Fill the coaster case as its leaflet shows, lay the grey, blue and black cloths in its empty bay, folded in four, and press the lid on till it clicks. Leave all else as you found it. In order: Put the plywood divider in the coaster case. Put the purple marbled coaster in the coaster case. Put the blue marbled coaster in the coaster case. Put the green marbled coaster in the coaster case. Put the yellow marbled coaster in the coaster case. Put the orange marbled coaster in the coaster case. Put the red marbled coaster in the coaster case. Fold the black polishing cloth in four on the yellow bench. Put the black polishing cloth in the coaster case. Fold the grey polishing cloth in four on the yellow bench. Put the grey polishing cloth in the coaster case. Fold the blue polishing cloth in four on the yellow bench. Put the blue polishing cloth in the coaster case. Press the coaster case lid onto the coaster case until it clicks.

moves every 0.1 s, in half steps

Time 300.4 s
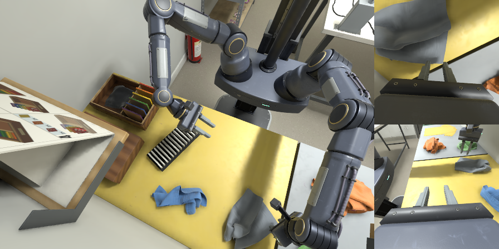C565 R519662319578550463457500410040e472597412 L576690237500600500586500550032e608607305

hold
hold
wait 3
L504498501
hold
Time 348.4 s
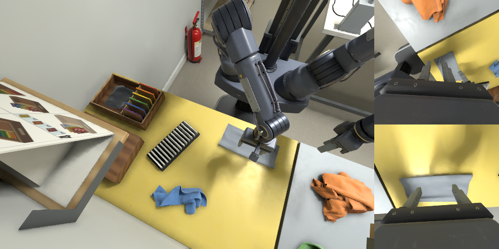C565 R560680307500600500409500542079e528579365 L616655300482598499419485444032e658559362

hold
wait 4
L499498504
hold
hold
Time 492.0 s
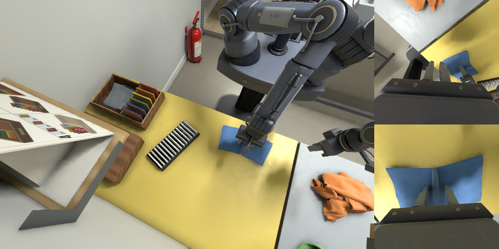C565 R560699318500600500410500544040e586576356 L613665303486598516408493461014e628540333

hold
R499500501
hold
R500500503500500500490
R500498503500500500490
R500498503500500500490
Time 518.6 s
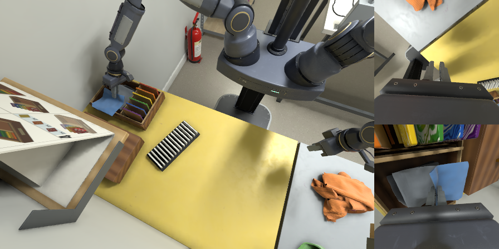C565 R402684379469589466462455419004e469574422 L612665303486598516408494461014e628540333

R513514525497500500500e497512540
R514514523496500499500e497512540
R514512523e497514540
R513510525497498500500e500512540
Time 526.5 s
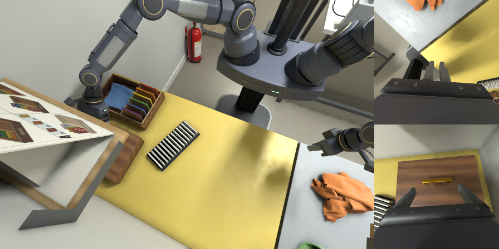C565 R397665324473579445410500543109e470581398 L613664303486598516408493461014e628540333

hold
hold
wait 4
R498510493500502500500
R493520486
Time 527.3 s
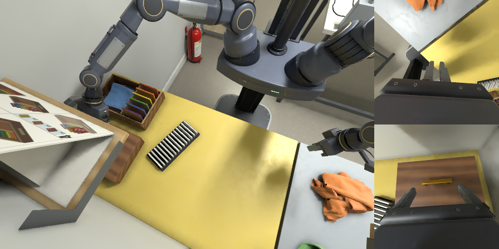C565 R397665324473579445410500544109e469583397 L613664303486598516408493461014e628540333

R493528481500502500500
R492524482
R496514489
R500504497
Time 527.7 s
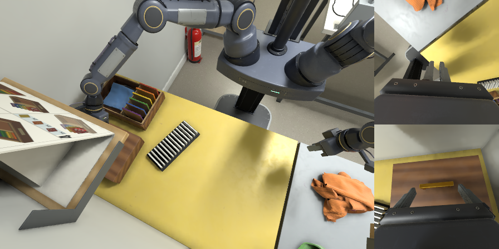C565 R395671320473579445410500544109e468589393 L612665303486598516408494461014e628540333

hold
hold
R501498499
R500502497
R501506496
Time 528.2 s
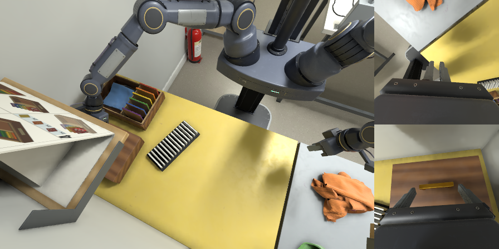C565 R395671320472579445410500545109e468590393 L613664303486598516408493461014e628540333

R500508494
R500506494
R498506496
R500506494
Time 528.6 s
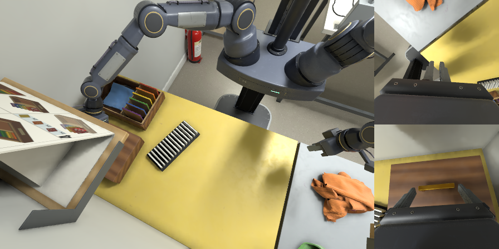C565 R394673318472579445410500545109e468592392 L613664303486598516408493461014e628540333

R500508494
R500506494500502500500
R498506496
R498506493
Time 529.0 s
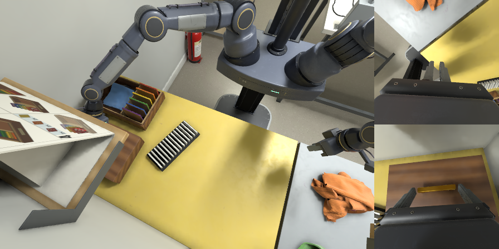C565 R393675317472579445411500545109e468595390 L613664303486598516408493461014e628540333

R498508496
R498506496
R498506496
R500506494
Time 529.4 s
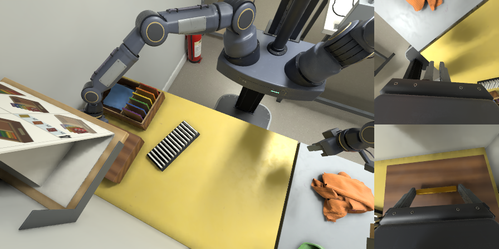C565 R393677316472579445411500545109e468598389 L613664303486598516408493461014e628540333

R500506494
R500508494
R500508494
R498504496
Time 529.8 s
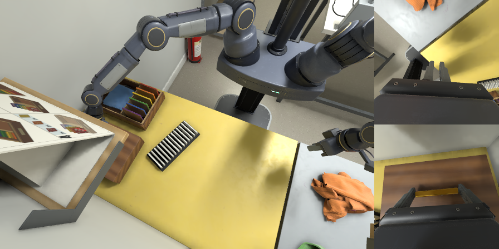C565 R392679314472579445411500545109e468601387 L613665303486598516408493461014e628540333

hold
hold
hold
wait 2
R503498500497500500460
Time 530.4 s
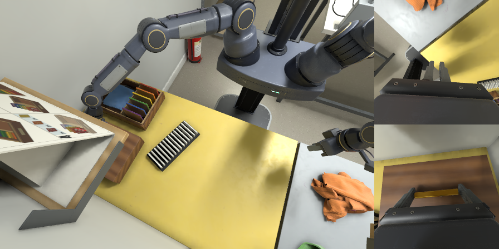C565 R392679314472579445411500545109e468603387 L613664303486598516408493461014e628540333

R503498500499500499460
R503498503500500500460
hold
hold
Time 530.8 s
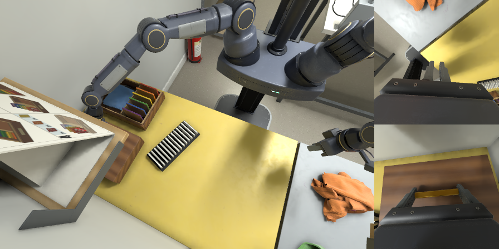C565 R392679314472579445411500545100e468603387 L613665303486598516408493461014e628540333

R501496501500500500490
R501496501500500500490
R501496501500500500490
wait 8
R503490503
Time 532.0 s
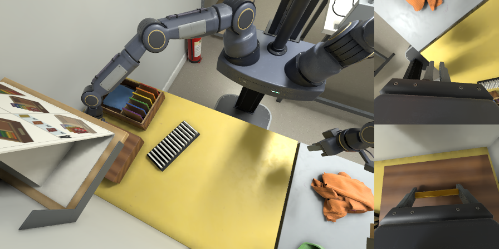C565 R392679314473579445411500545100e468603387 L613664303486598516408493461014e628539333

R503486503
R503478503
R504474504
R504472504
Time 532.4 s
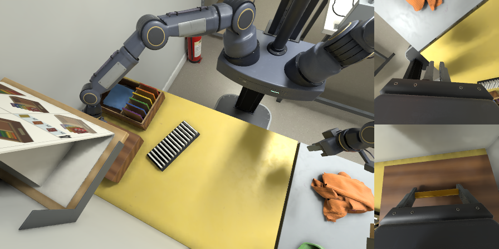C565 R392676314473579445411501545100e468600387 L612664303486598516408494461014e628539333

R504472504
R504476504
R504482504
R503488503
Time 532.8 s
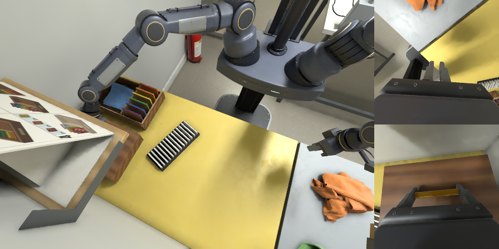C565 R392673315473579445411500545100e468597388 L612664303486598516408494461014e628539333

R501492501499500501500
hold
hold
hold
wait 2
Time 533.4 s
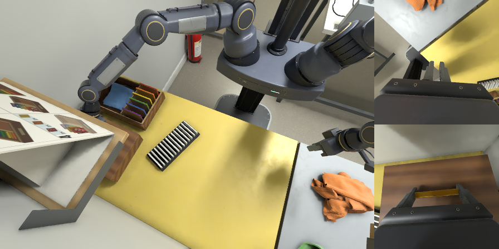C565 R392673315472579445411500545100e468597388 L612664303486598516408494461014e628539333

R506484508
R509470514
R513454522500500500500
R513448528
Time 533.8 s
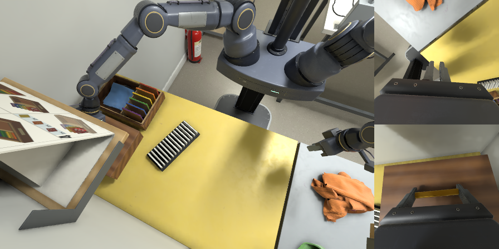C565 R393667318472579445411500545100e469591391 L612664303486598516408494461014e628539333

R512442529
R510440525
R510436519500498500500
R508440518
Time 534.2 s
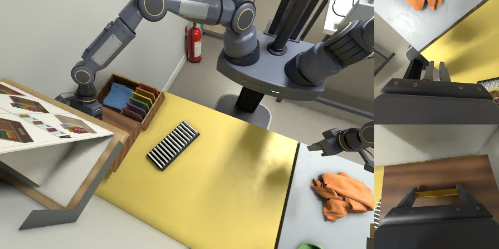C565 R395658322473579445411501545100e470580396 L612664303486598516408494461014e628539333

R510446525
R515460537
R517470550
R522480554
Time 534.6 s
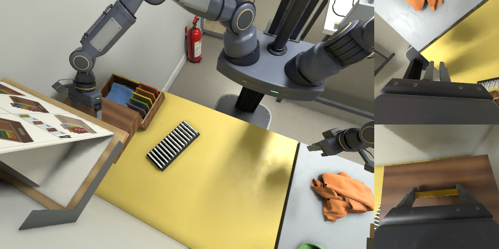C565 R397650329473579445410500544100e473572402 L612665303486598516408494461014e628540333

R522488557
R525494557
R523494558
R525494559
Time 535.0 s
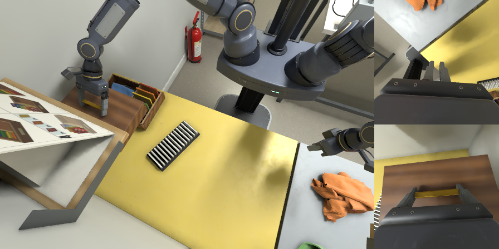C565 R401649340473579445410500544100e475565411 L612664303486598516408494461014e628540333

R523494558500498500500
R525496557
R523496558
R523496558
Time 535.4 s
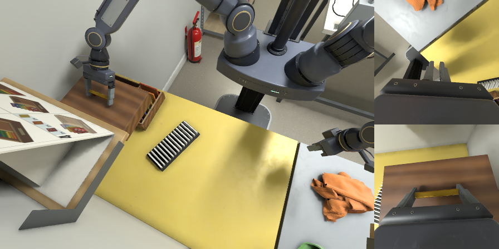C565 R406649353473579444410500544100e477560420 L612664303486598516408494461014e628540333

R523496558
R525496557
R525494557
R525496559
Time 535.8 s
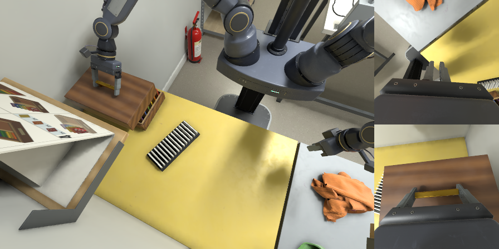C565 R410649365473579444410500544100e481557428 L612664303486598516408494461014e628540333

R522498557
R523504555
R521504545
R516504533
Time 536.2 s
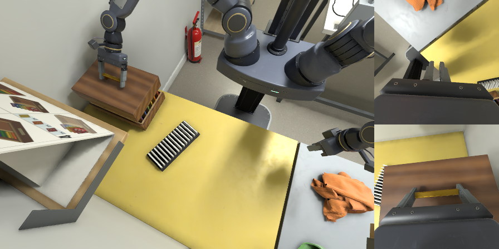C565 R414650375473579444410500544100e484554435 L612664303486598516408494461014e628540333

R508498518
R505496507
hold
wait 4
R501496501
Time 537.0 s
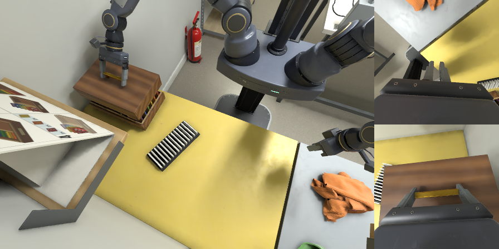C565 R414650377473579444410501544100e484554436 L612664303486598516408494461014e628540333

R501500501
R501506501
R501506501
R503506500
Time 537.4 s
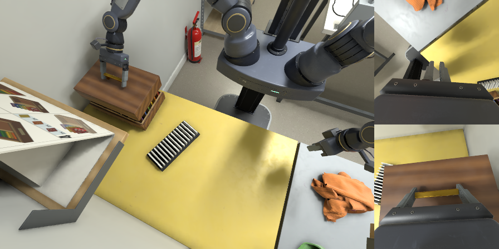C565 R414652376473579444410500544100e483555436 L612664303486598516408494461014e628540333

R503506500
R503508500
R501508501
R501506501
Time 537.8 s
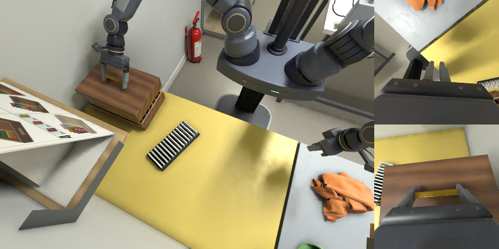C565 R414655376473579445410501544100e482557437 L612664303486598516408494461014e628540333

R503506503
R504506501
R504508501
R504506501
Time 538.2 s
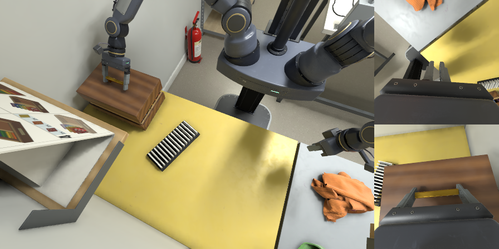C565 R414657376474579444410500544100e481558437 L612664303486598516408493461014e628540333

R503506503
R503506503
R501508501
R501508501
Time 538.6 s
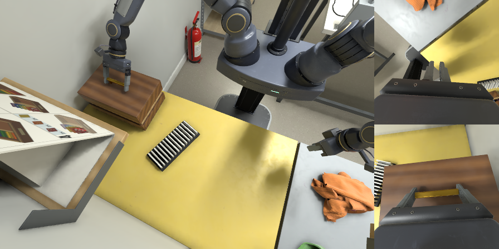C565 R414660376473579444410501544100e480560437 L612664303486598516408494461014e628540333

R504508501
R503506503
R503506503
R501504501
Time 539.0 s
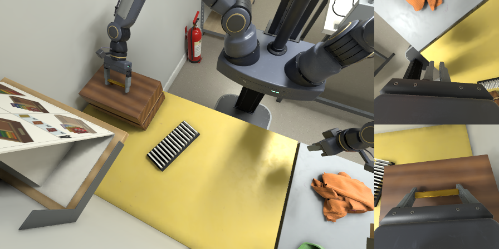C565 R414662376473579445410500544100e479561438 L612664303486598516408494461014e628540333

R504504501
hold
hold
hold
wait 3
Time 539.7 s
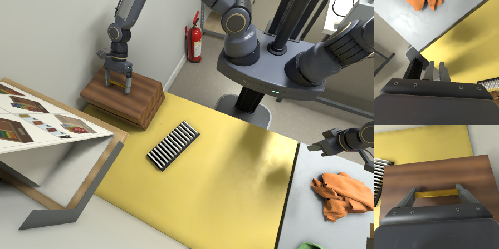C565 R414663376473579445410501544100e478562438 L612664303486598516408494461014e628540333

R503496500501500501500
R503498500
R503500500
R501502501
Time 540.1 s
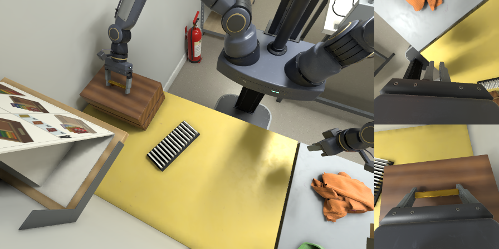C565 R414664376473579445410500544100e478562437 L612665303486598516408494461014e628540333

R501500501
R503498503
R503498503
R503500503
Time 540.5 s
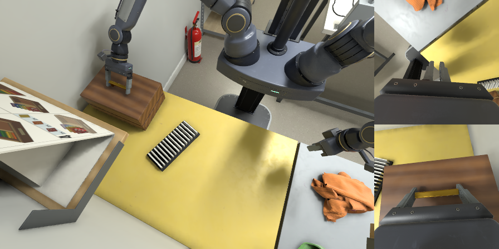C565 R414665376473579445410500544100e477563438 L612664303486598516408494461014e628540333

R501500501
R501500501
R504500501
R504500501
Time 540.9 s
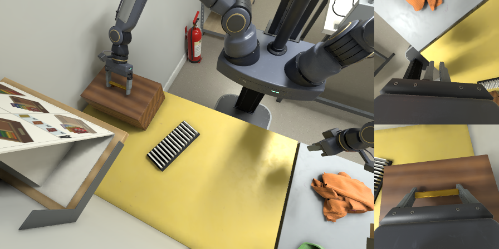C565 R414666376473579445410500544100e477564438 L612664303486598516408494461014e628540333

hold
R501498501
R501500501
R501500501
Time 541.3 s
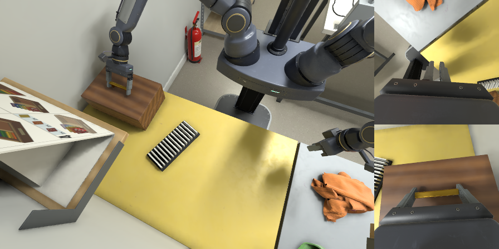C565 R414666376473579445410500544100e477564438 L613664303486598516408493461014e628540333

R501502501
hold
R501496501500500500500
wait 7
R503498500
R503500500
hold
R501502499
R501504499
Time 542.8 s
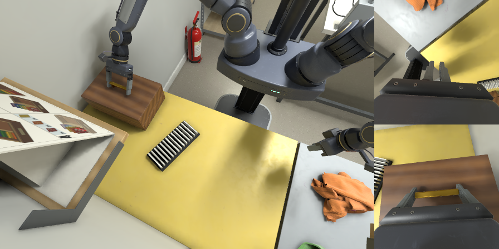C565 R414667376474579445410500544100e476565438 L613664303486598516408493461014e628540333

R501506499
hold
R501508499
R501510499
hold
R501512499
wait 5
R501514499
hold
R500516497
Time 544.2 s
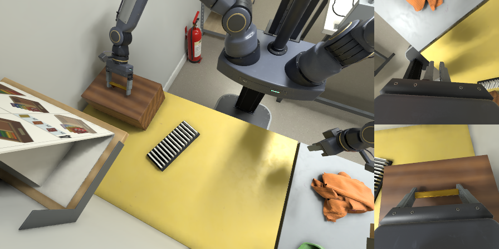C565 R414667376473579444410500544100e476565438 L613665303486598516408493461014e628540332

R500518497
R501518499
R501518499
R501520499
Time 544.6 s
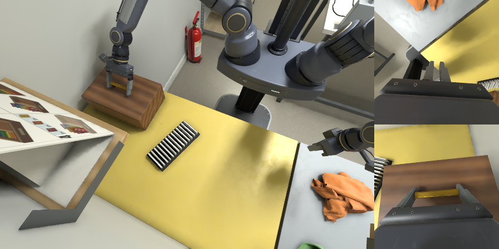C565 R414667376473579444410500543100e476565438 L613665303486598516408493461014e628540332

R500520497
R500520497
R500522497
R500522497
R500524497
R500526497
hold
R500528497
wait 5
R500524497
R500522497
R500518497
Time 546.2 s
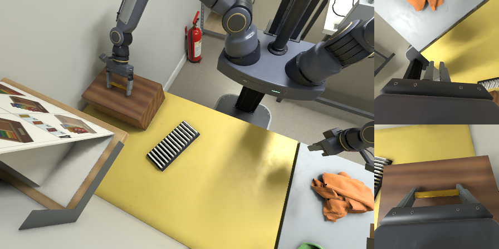C565 R414667376473578444410500543100e476566439 L613665303486598516408493461014e628540333

R501516499
R501512499
R501508499
R501506499
R500502500
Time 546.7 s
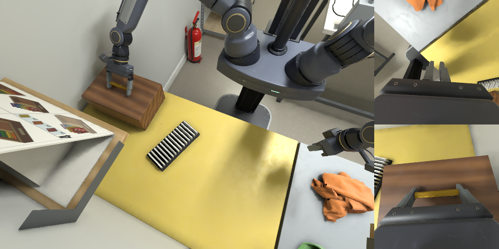C565 R414667376473579444410500543100e476566439 L613664303486598516408493461014e628540333

R501500501
R501496501
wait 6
R501494501
hold
hold
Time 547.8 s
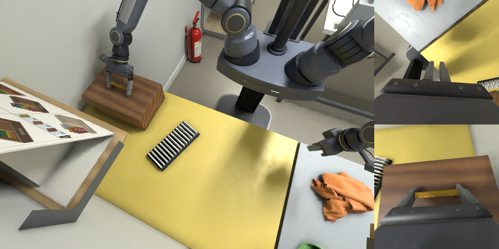C565 R414667376473579444410500543100e476565439 L612664303486598516408494461014e628540333

hold
R501492501
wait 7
R501496501
R501502501500502497510
hold
hold
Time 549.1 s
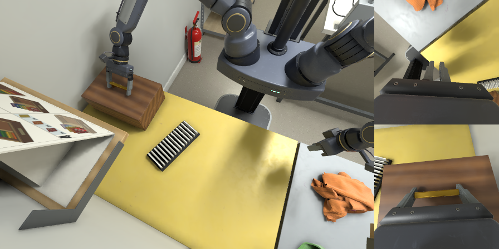C565 R414667376473579444410500543100e476565438 L613664303486598516408493461014e628540333

hold
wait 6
R503500500
hold
hold
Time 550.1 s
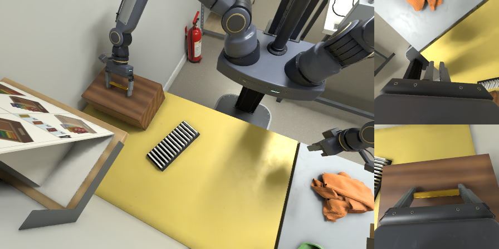C565 R414668376474579445410501544110e476566438 L613664303486598516408493461014e628540333

R507490507
R509480514499500501500
R513466522500500503500
R517456529
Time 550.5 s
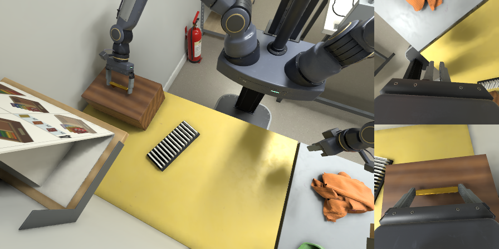C565 R415666378473579444410500544110e478563440 L612665303486598516408494461014e628540333

R519450530
R520452529499498501500
R528454520
R538456512
